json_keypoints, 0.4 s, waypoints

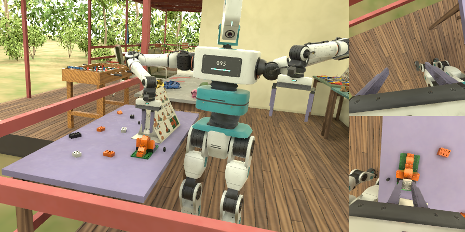R 296 -323 118, 0 0 -100, 20 -98 0, 30. L 329 362 326, 0 0 -100, 0 -100 0, 128. Base. Camera 1623 412 618, -88 -39 -26, -42 91 7
{"right": {"points": [296.5, -322.9, 237.8, 291.2, -298.2, 117.8, 301.3, -347.6, 117.8]}, "left": {"points": [329.3, 361.9, 445.7, 329.3, 288.0, 325.7, 329.3, 436.0, 325.7]}, "base": [0.0, 0.0, 0.000]}

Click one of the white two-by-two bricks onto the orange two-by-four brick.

{"right": {"points": [296.1, -322.5, 225.9, 294.6, -313.4, 105.8, 298.6, -333.0, 106.0]}, "left": {"points": [329.2, 362.1, 445.9, 329.2, 288.1, 325.9, 329.2, 436.1, 325.9]}}
